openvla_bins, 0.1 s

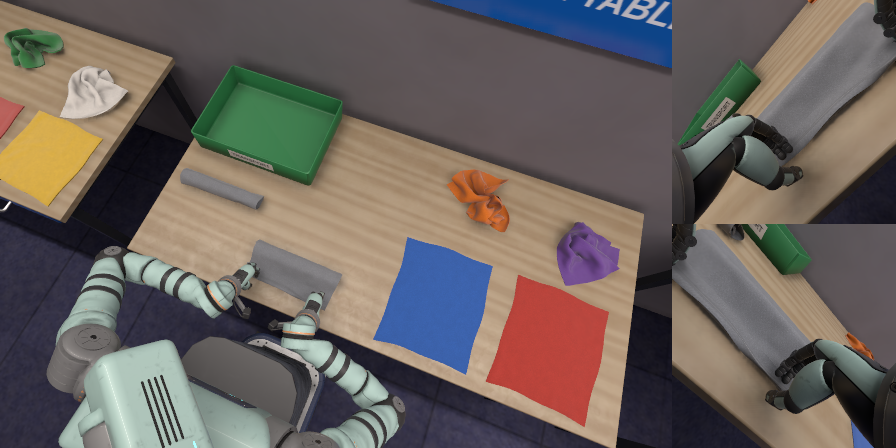R -65 242 1087, 0 35 94, 39 -86 32, 20, tips 13 23 104, 18 56 105, 3 56 105. L -251 167 1114, 1 34 94, -38 87 -31, 20, tips 13 -23 104, 18 -55 105, 3 -55 105. Base. Camera 1122, 0 -34 -94

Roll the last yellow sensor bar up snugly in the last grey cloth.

127 131 127 128 128 128 63 128 128 128 128 128 128 128 128 128 127 130 127 128 128 128 65 128 128 128 128 128 128 128 128 128 128 128 128
